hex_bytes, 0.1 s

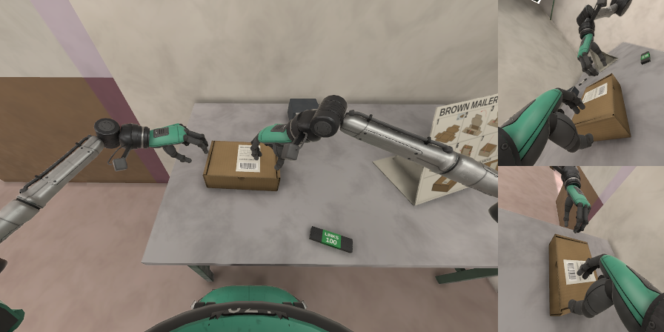R 53 404 345, -2 100 2, -79 -3 61, 51, tips 15 14 125, 23 79 126, 6 80 126, -10 40 66, -21 39 59. L -165 428 390, 47 87 14, -83 49 -26, 49, tips 15 -14 124, 24 -79 125, 6 -77 125, -10 -40 66, -21 -39 59. Base. Head 0 46. Camera 1321, 0 78 63, 100 0 0

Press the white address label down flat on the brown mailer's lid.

7D271B79080C80576D78880080080080080080080080080080080080080080080088A81178E73B7EF7F37B08008008008008008008017F27FE800800800800800800800800800800800
